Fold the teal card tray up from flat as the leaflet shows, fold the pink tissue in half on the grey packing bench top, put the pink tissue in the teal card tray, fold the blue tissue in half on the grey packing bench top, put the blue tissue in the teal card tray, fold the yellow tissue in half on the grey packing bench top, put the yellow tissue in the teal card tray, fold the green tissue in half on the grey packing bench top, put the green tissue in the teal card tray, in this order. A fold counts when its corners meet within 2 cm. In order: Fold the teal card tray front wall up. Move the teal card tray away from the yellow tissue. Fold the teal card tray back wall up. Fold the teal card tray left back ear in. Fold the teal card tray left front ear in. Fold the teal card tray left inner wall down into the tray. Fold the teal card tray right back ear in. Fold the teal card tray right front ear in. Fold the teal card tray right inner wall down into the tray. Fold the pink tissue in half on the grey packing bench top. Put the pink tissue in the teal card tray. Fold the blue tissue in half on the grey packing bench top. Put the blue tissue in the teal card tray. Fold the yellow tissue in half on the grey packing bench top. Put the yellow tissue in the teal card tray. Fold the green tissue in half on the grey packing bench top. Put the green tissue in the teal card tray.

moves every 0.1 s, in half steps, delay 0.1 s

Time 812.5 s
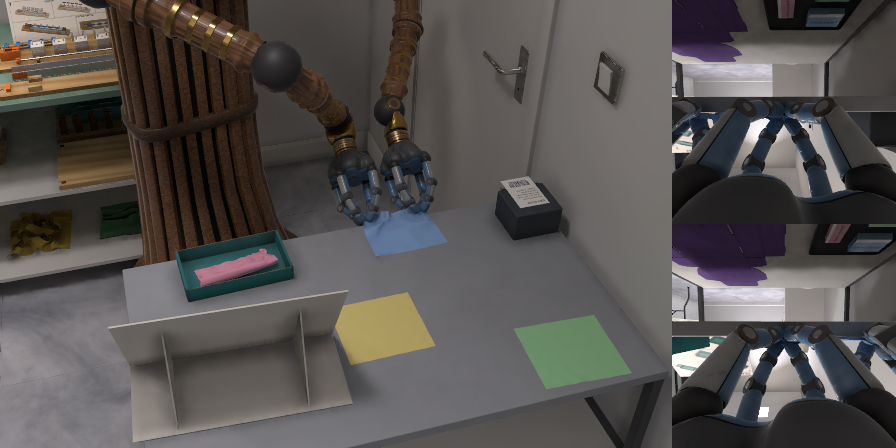C540 R513832652523550416578439485006t500487679i513500679m500513679r488500678e463724645 L547832661524550417559561553008t500514677i514501676m500487677r487500677e544748811

R489494498 L504494502
R489494498m501492496 L501496502
L501496502
hold
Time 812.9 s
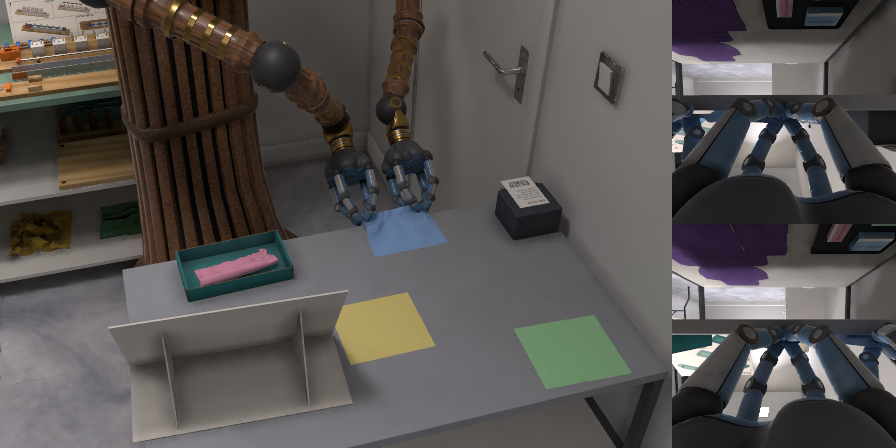C540 R511831652523550417578439485006t500487679i513500679m501513679r488500679e463723643 L548831661524550417559561553008t500514677i514501676m500487677r487500677e544748811

Ri494503498
hold
Rm500491496
hold
Ri494502497
hold
Rm501491495
hold
Ri494503496
hold
Rm501491494r504503497
hold
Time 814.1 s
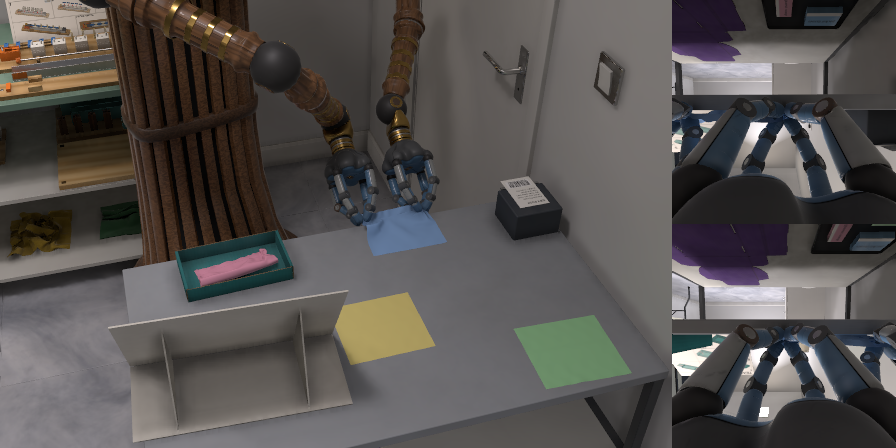C540 R511831651523550416578439485006t500487679i512500679m500513679r488500678e462723643 L548831661524550417559561553008t500514677i514501676m500487677r487500676e544747811

hold
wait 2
Rm501490495
hold
Rr504503499
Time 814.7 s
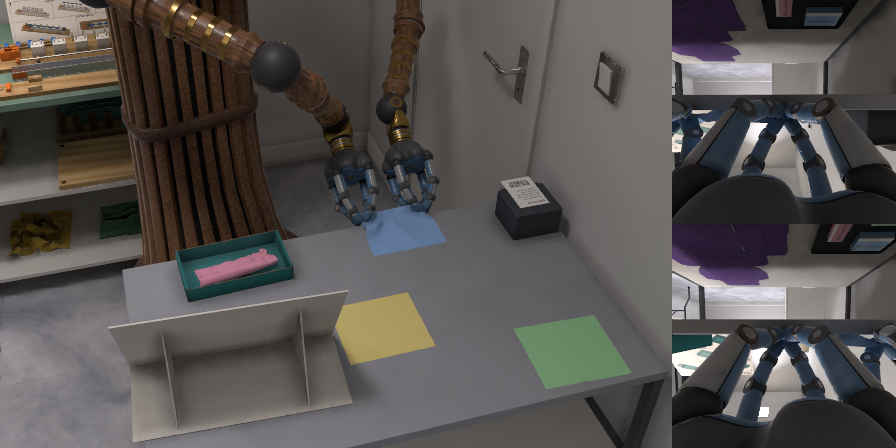C540 R511831651523550416578439485006t500487679i512500679m500513679r488500678e462723643 L548831661524550417559561553008t500514677i514501676m500487677r487500676e544747811

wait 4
Rm500490495
Rr503502498 Lr501500500
R497496499503500501500 L498494501501500502500
R499480496512500504500 L497480499512500504500
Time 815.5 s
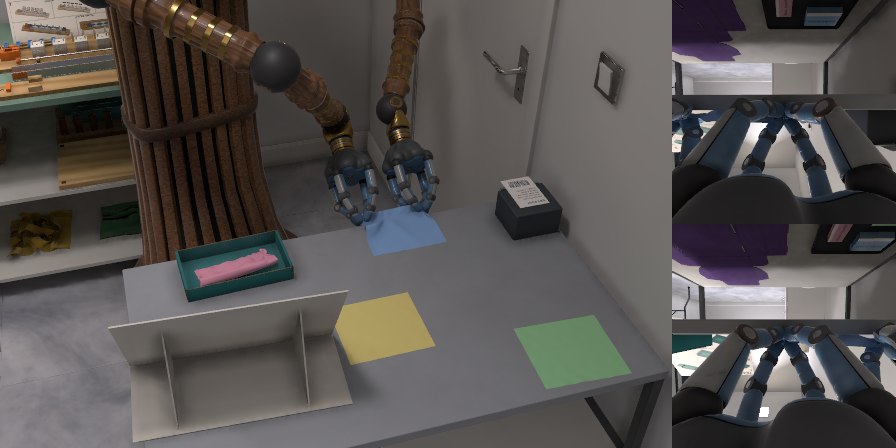C540 R511831651523550416578439485006t500487679i512500679m500513679r488500679e462723643 L548831661524550417559561553008t500514677i514501676m500487677r487500677e544747811

R501464494523500506500 L497464499523500506500m500502499
R499454498533500509500r503503498e479438430 L497454502533500509500t500499499i499499500m500503499r502500499e613368417
R496450508540500512500e471434426 L496448508540500512500t500498499i497499499m500504498r503500498e600360409
R495444513541500511500e462440424 L494444512542500512500t500497498i496499498m500506497r505500497e585356405
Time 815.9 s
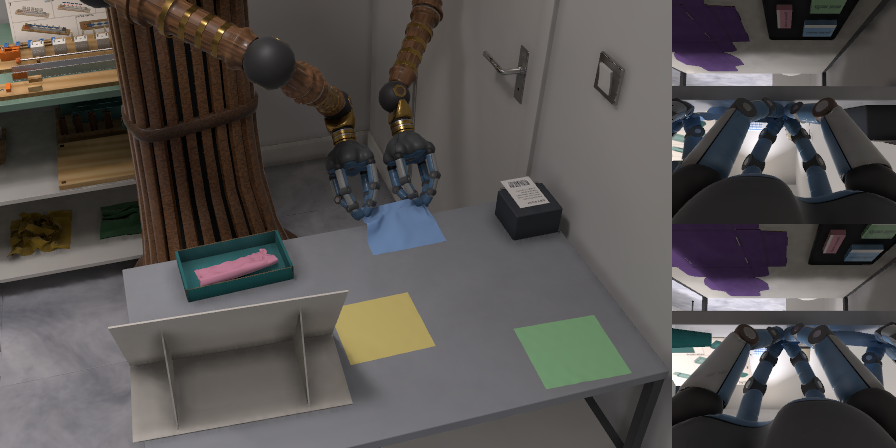C540 R511827651522560423580444478006t500487679i512500679m500512679r488500679e459715633 L548827662522560423556557560008t500514677i514501676m500487677r487500677e561729800

R493440515541500511500e456448426 L493440515541500511500t500496498i495499497m500507497r506501497e569354402
R493438515540500512500e452454431 L491438516541500511500t500495497i493499496m501508495r507501496e553356401
R493438515538500513500r504503498e453460438 L493436515541502511500m501508496e535358406
R495436513537500511500e452466444 L494434512538502510500t500496498e519370412
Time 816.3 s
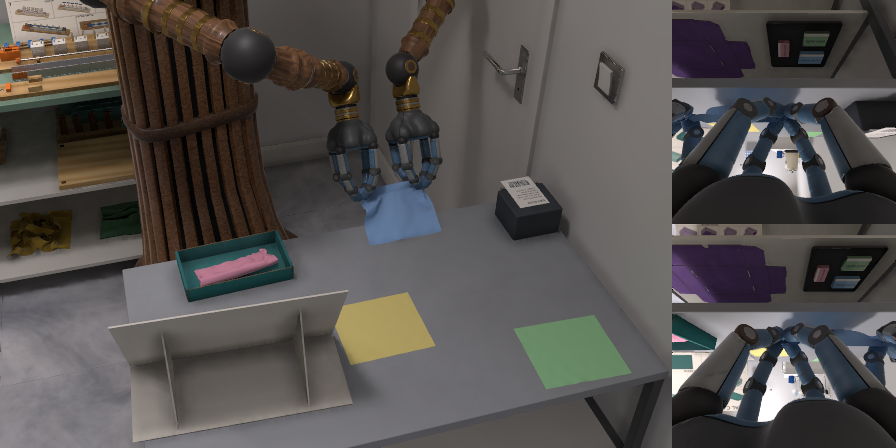C540 R510814655515584448584461462006t500487679i512500679m500512679r487500679e450702617 L547814666515584447552539576005t500513677i513502676m499488676r489499676e575699781

R497434509536500509500m501490495e451470446 L494432509537500511500e508386424
R498434504533500509500e453474452 L497432502533500509500e500394430
R500442490530500508500e453484457 L501440487528500510500
R508462465527500508500e452498458 L507462464527500508500e499442406
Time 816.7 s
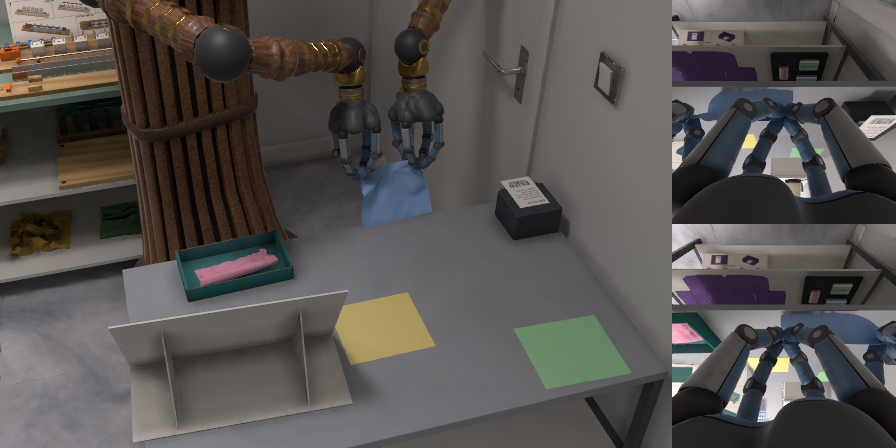C540 R509802658509594468586477455006t500487679i512500679m499512679r487500679e440695605 L546803669509594469550523584005t500513677i513502676m500488677r489499676e578675766

R517486440527502508500e448514460 L514486439527500508500e506498403
R521508420527502508500m502491495r505504498e451530464 L521506420528500510500e507528386
R524520411526500506500e455538470 L523518409527500508500t500497499i495499498m500506497r505501498e503536377
R523530409523500506500e468544481 L521526408522500507500t500499500i499499500m500502499r501501500e497546379
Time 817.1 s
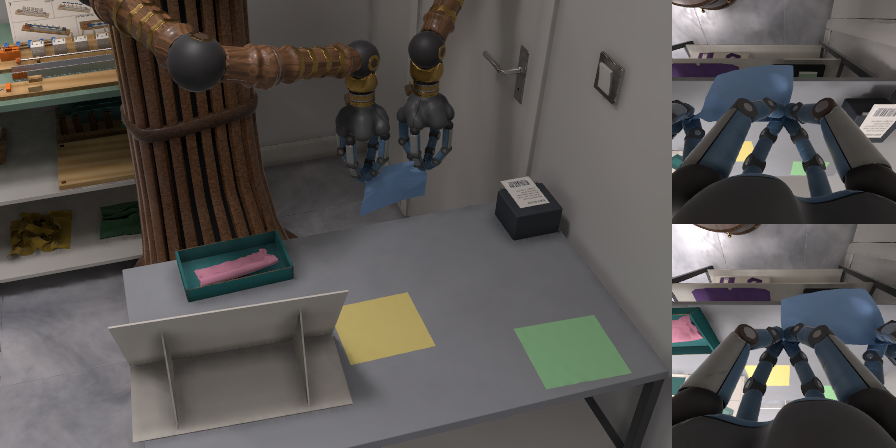C540 R512797647502600491587494451006t500487679i512500679m499512679r487500679e428697596 L549797658502600491549507587006t500513677i513501676m500488677r489499676e578670745

R523534409517500503500e479544490 L523532409517500503500i500499500r500501500e492552389
R523540414511500502500i494504497r505504497e492544498 L523540414511500502500i499499499r502501499e488560394
R522548415506500501500e499544506 L522546415507500500500t500497499i497499499m501504498r504501498
R521552418503500501500e505542511 L522552419t500496498i496499498m500506497r505500497
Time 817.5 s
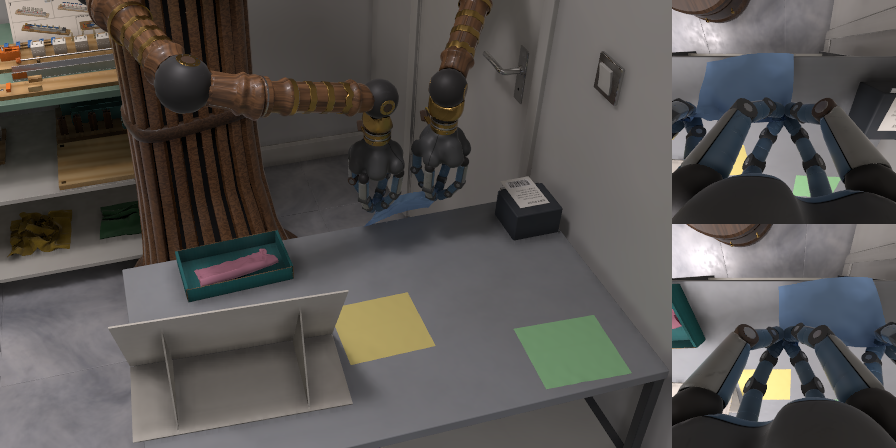C540 R517804630498600504587503451006t500487679i512500679m500512679r488500679e423706593 L554804640498600504549497587007t500514678i513501676m499487677r487500677e576680721

R520556426499500498500m502491494e513536515 L520556426i495499498m500507497r506500497
R516560438493500497500 L517560437493500497500t500495498i494499497m501508496r507501497
R509552457485500496500 L512552458485500493500t500495497i493499496m501509495r508501496
R500530493474500491500i494503498 L505530494473500489500m501510494
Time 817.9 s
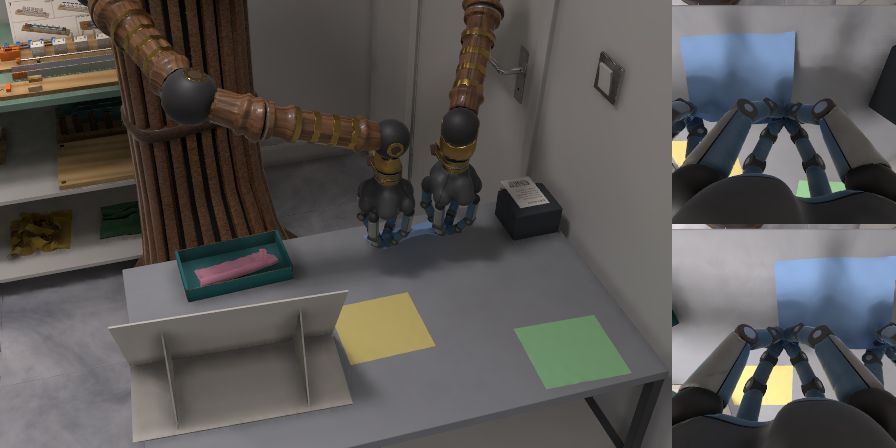C540 R522818611498600506587505452006t500487679i512500679m500513679r488500679e425713596 L559818621497600506549496587006t500513677i512501676m499488678r488499677e572694707

R491504526465500488500 L494504526465500488500t500495497i492499496r508501495
R483486553462500487500m502490495e517460503 L485486552460500488500e529472592
R482482556469500490500 L480482555467500491500m501509495e524480588
R490490531482500495500i494502497 L487488533482500495500t500496498i495498498m501508496r507501497e512494550
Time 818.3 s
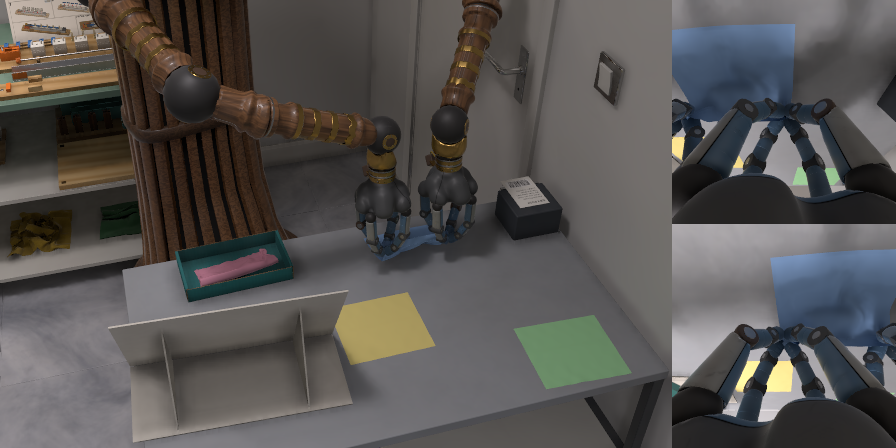C540 R522821613505599484587488452006t500487679i512501679m500513679r488500679e427709596 L559821623505599485549511586005t500513677i512502676m499488677r488499676e576692718

Li496498498m501506497r505500498e502506511
Rm502489495 Lt500497498i497498498m501505497r504500498
Ri494502496 Lt500498499i499499499m501503498r502500499
hold
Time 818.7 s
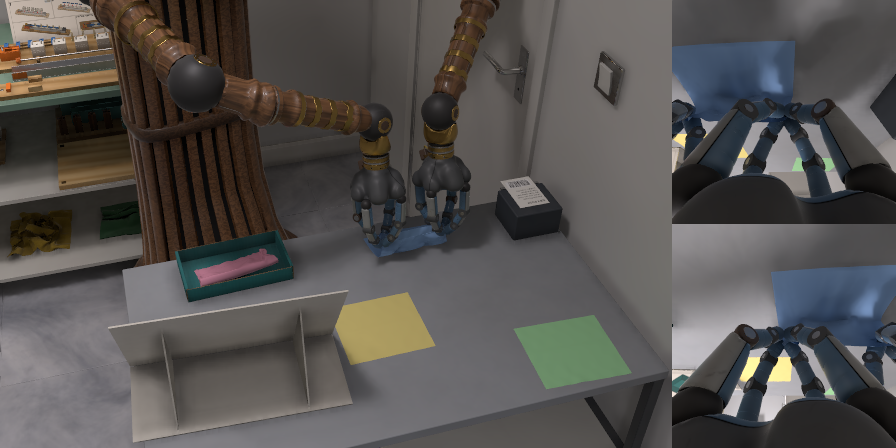C540 R521820616506597476587483453006t500487679i512500680m500513679r488500679e428707597 L558820627507597477549517585006t500513678i512501676m499488678r488499677e578691725

Rr504503497
R496494505 L497494507
R496496505 Li498499500
Ri494504496m502491495 L497496502
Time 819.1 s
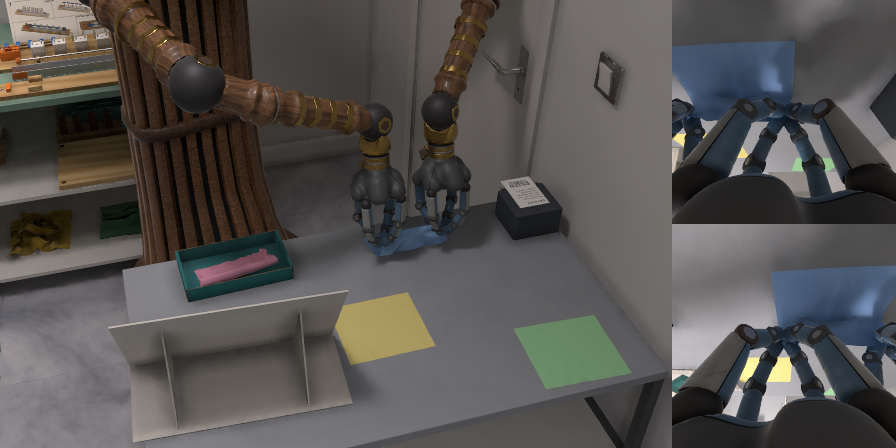C540 R521820617506597477587483453005t500487679i513499679m500511679r488499678e429707597 L558820628507597477549517585007t500513678i513501676m500487678r488499677e578691726

hold
Rr505504498
Ri493504496m501492495
hold
Rr504504498
Ri493504496
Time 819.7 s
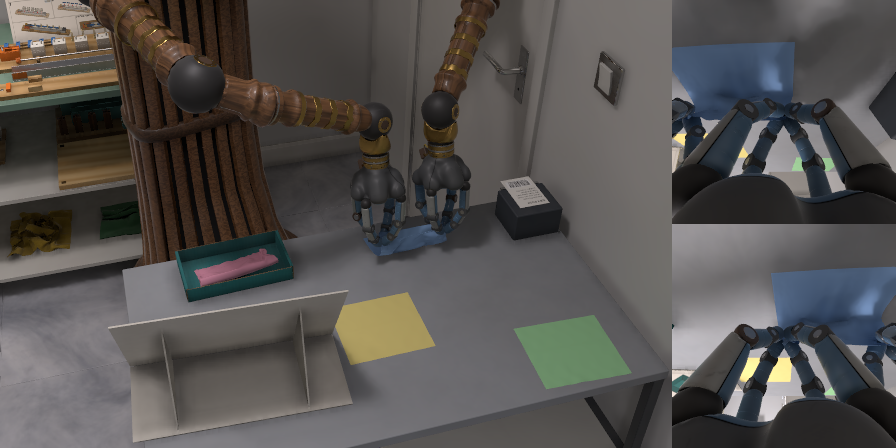C540 R521820617506597477587483453006t500487679i513500679m500512679r488500679e428707597 L558819628507597477549517585007t500513678i513501677m500487678r488499677e578691726

hold
hold
Ri492504496
Rm500492496
Rr503504499
hold
hold
hold
Rr504503498
hold
hold
Rr503502498
hold
Ri492504495
Rm500492496
Ri492504495
Rr504502498
Ri492504496
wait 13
Rr505501498
Ri492503495
hold
R494496509491498497500m500492496 L496498512491498497500
R490494524478494493500 L492496527478496493500
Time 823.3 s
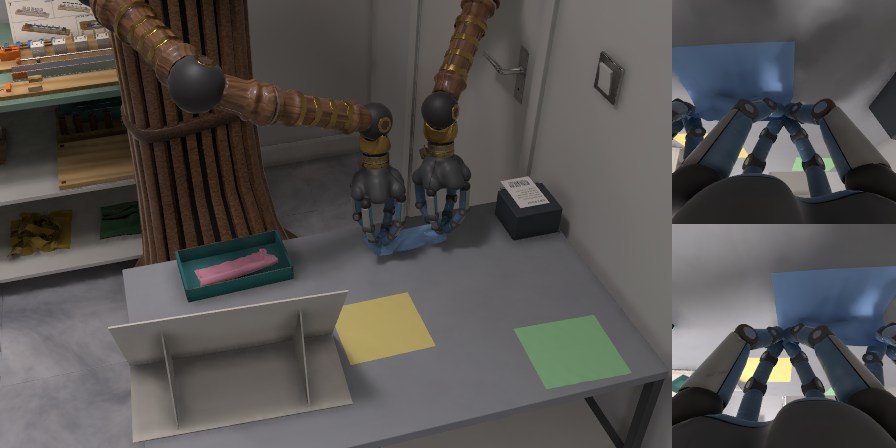C540 R521820617506597477587483453006t500487679i512500679m500512679r488500679e428707597 L558819628507597477549517585006t500513678i513501678m500487678r488499677e578691726

R486494536467492491500 L487496541467494491500i496499498m500505498r504501498e513560610
R486498539462496487500 L486500543460494488500t500497498i495499497m500506497r505501497e502608641
R487506538459498487500 L487506541459496487500t500496498i494499496m500507496r506501497e485634651
R488512532459500487500 L485510535458498485500t500495497i492498495m500509495r507501496e465638647
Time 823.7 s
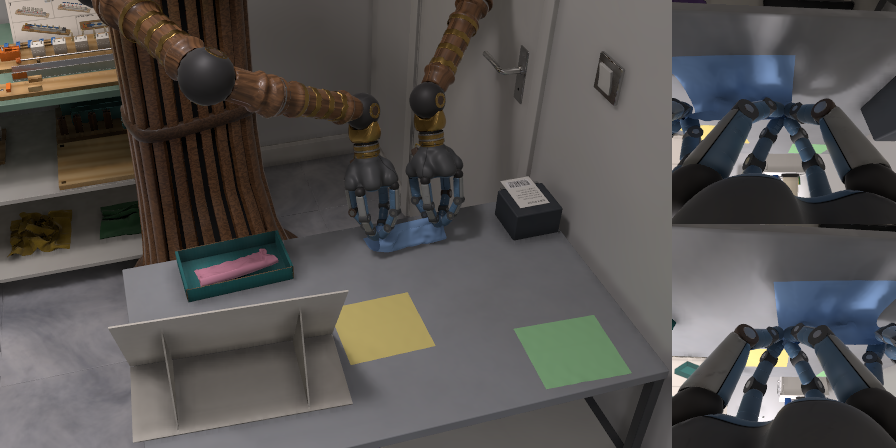C540 R519819623514589457587468462006t500487679i512500679m500512679r488500679e434704601 L556819634514589458548532582006t500513678i513502678m500488678r488499677e580703748

R486516529459500487500i492504496 L485514532457500486500t500494497i492498495m500510495r508501495
R486522529459500487500e559536569 L485520532457500486500
R488524528460500488500 L487522531458500485500r508501496
R489526527462500487500 L488524528461500486500e390628615
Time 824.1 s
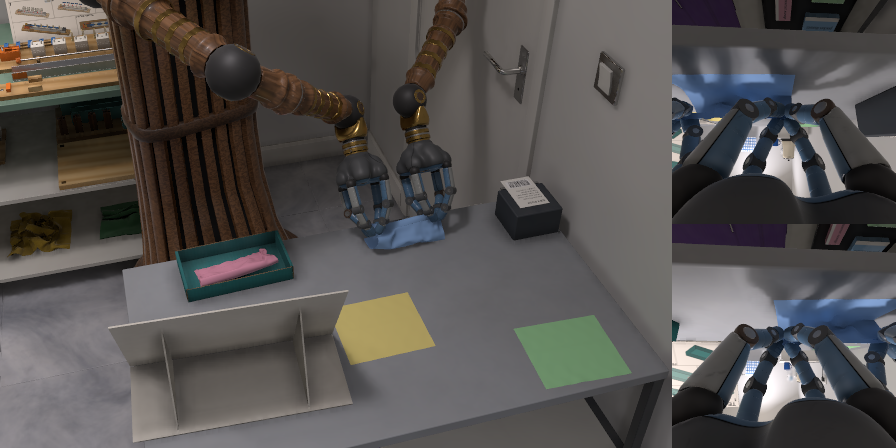C540 R517822628523571433583450475006t500487679i512500679m500512679r488500679e446709613 L554822641522571433551550570005t500512677i512502677m500488677r489499676e569731779

R490524521469502490500r505502497 L489524522468500488500e402598584
R492520513478502493500 L491520516478500493500e422572556
R493512505488500496500 L496512508488500496500e448544531
Lt500495498i494497497m500508496r507501497e476520511
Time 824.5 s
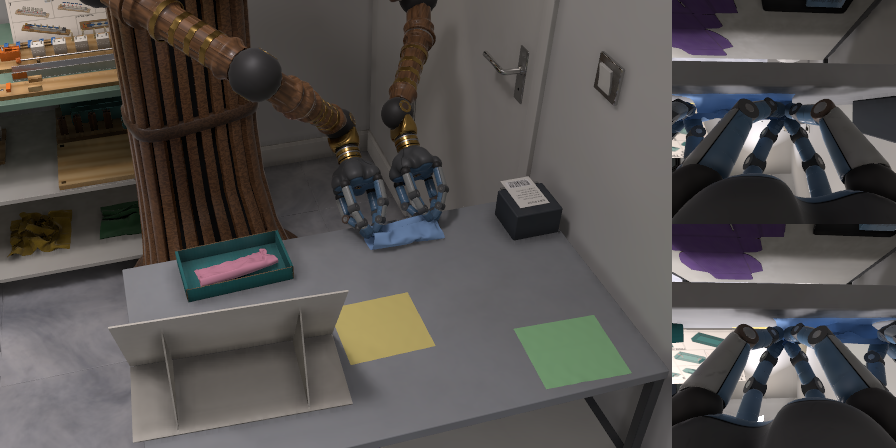C540 R516826632527552419578439487006t500487679i512500679m500512679r488500679e454719626 L552826645526552419556560557005t500513678i512503677m500489677r489499677e549753798

L499500503t500498499i497497499m500504498r503501499
Ri492504495 Li498497499m500503499r502501499
hold
Rm500493496 Lm500504498
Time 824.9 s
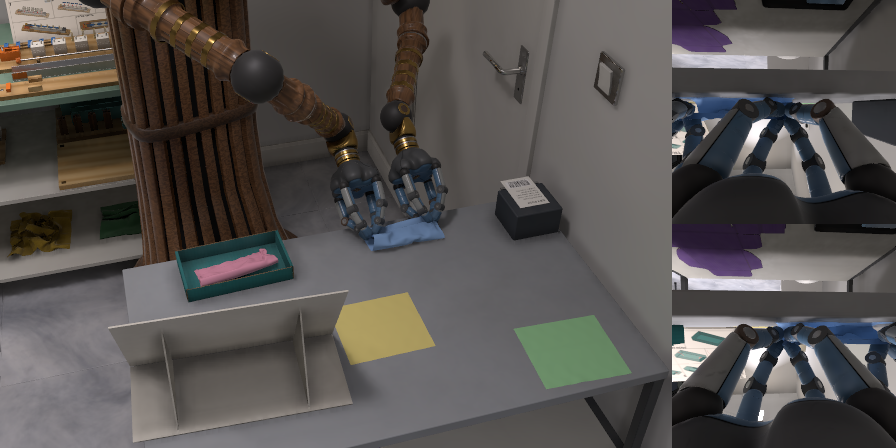C540 R516827632527550418578439489006t500487679i512500679m500512679r487500679e454720627 L552827645527550418556561556006t500513678i513502677m500488678r488500677e546755800

L497498499
R499500498r505502497 L498500497
hold
R497500499m500493497
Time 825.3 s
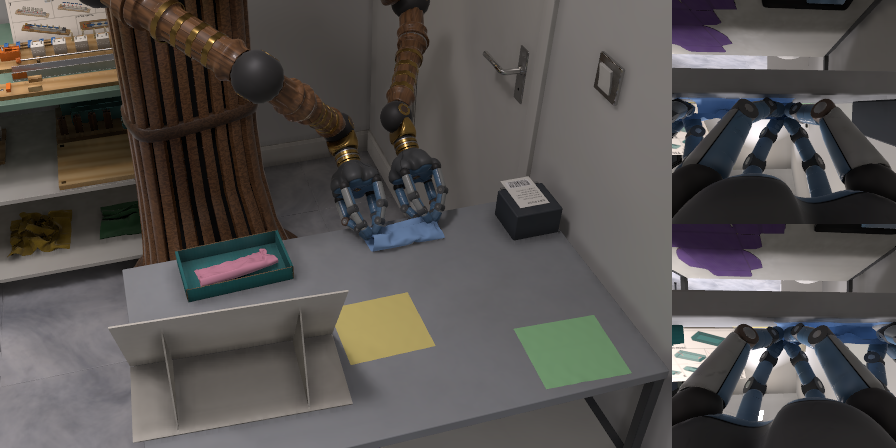C540 R516827632527550418578439489006t500487679i512500679m500512679r487500679e454720627 L552827645527550418556561556006t500513678i513502677m500487678r488499677e546755800

L497498499
hold
hold
R497496499t500499500i495504496m500495497r504502497 L498496501
R497494499t500493499i501504496m500502497r497502497 L497494499t500502500i502498500m500499499r498501500
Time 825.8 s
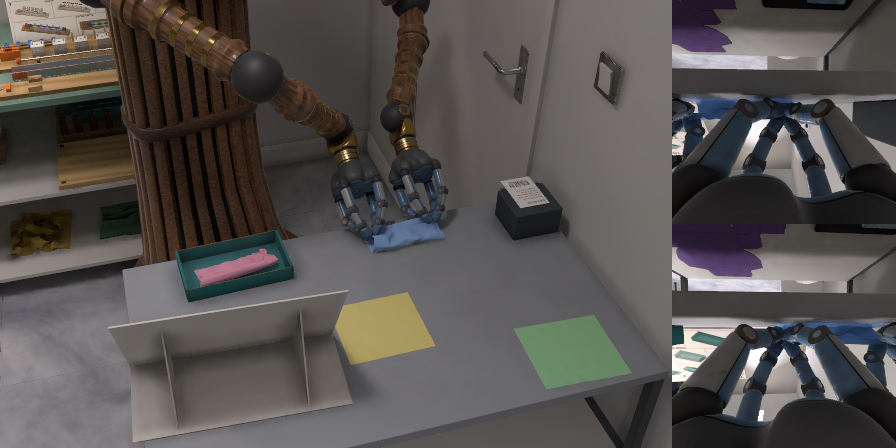C540 R516827632527550418578439489006t500487679i512500679m500512679r487500679e454720627 L552827645527550418556561556006t500513678i513502677m500487678r488499677e546756800

R497492499t500487500i509504496m500510497r489502497 L498492501t500513501i513498501m500487500r486501501
R497494502t500484500i517504497m500518498r481502498 L498492504t500520501i522499502m500478501r477501502
R495494511t500483500i525502499m500525499r478500501 L495494511t500520500i521500501m500478501r478500501
R494496519i518497504m500518503r484499503 L491496518t500512500r486500501
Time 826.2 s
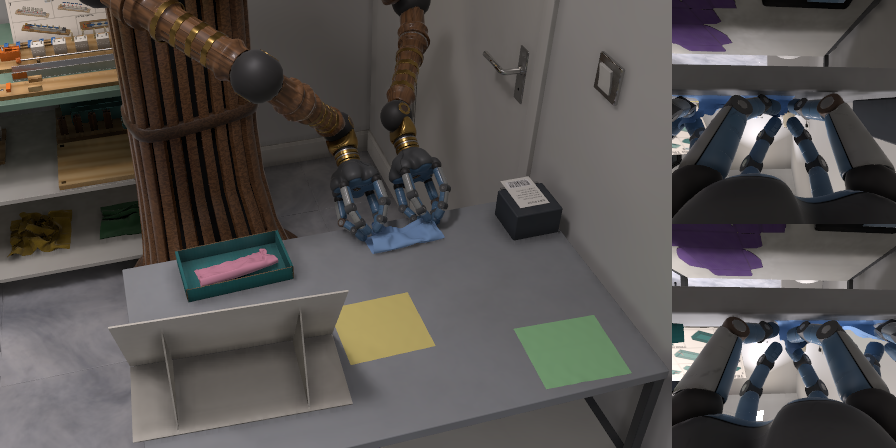C540 R515826632527550418578439489021t500477679i516503675m500517676r482501675e454720627 L552826645527550418556561556021t500521679i520500678m500481677r481500678e547755800

R489496527t500492500m500509503 L489498527i510501501
R487498531501500502500t500495501i508496505m500502503r497499502 L490500531503500501500i509502502
R488496528513500505500t500496501i507495504e499486491 L490494528515500504500t500502500i508503502
R488490521528500510500t500501500i502496501m500498499r502499499 L493488522527500508500i508504502
